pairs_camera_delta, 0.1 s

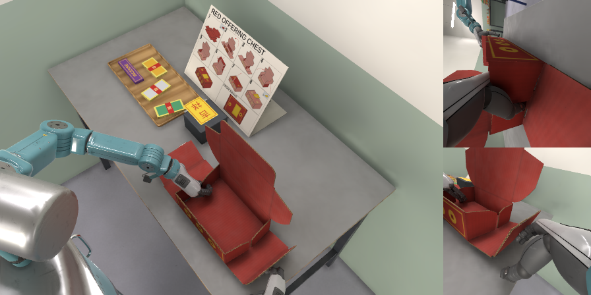R 111 387 1108, -28 21 94, 60 -72 34, 69, tips 15 5 124, 19 87 125, 4 89 125. L -56 131 1305, 52 10 85, -62 -64 45, 0, tips 15 -42 123, 18 -54 124, 4 -53 123. Base. Camera 1173, -1 -56 -83

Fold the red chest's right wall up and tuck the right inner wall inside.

R: position x=+1 y=-13 z=-5 rotation rx=+5.2 ry=-3.4 rz=-8.1 grip=+1 thumb thumb_x=+0 thumb_y=+0 thumb_z=+0 index index_x=+3 index_y=+1 index_z=+0 middle middle_x=+0 middle_y=+0 middle_z=+0 | L: position x=-2 y=+5 z=+8 rotation rx=+0.0 ry=-0.6 rz=+0.4 thumb thumb_x=+4 thumb_y=-24 thumb_z=-12 index index_x=+2 index_y=+17 index_z=-8 middle middle_x=+0 middle_y=+5 middle_z=-2 | base forward=+0 left=+0 turn_left=+0.0
